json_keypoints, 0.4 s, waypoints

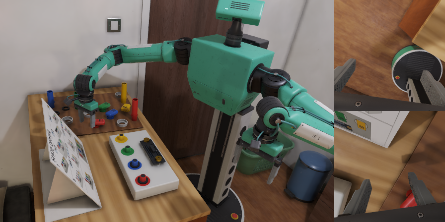R 581 -373 103, -1 0 -100, 21 -98 0, 62. L 454 397 281, 0 0 -100, 0 -100 0, 110. Base. Camera 1152 627 833, -65 -58 -49, -70 70 11
{"right": {"points": [582.5, -373.0, 222.6, 572.1, -333.1, 102.7, 589.7, -413.2, 102.6]}, "left": {"points": [454.0, 396.9, 400.6, 453.5, 332.4, 280.3, 453.6, 462.4, 280.8]}, "base": [0.0, 0.0, 0.000]}

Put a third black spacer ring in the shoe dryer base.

{"right": {"points": [592.1, -516.0, 215.0, 572.8, -479.1, 95.3, 606.9, -553.7, 94.9]}, "left": {"points": [453.9, 396.8, 400.7, 453.3, 332.3, 280.4, 453.4, 462.3, 280.9]}, "base": [0.0, 0.1, 0.000]}
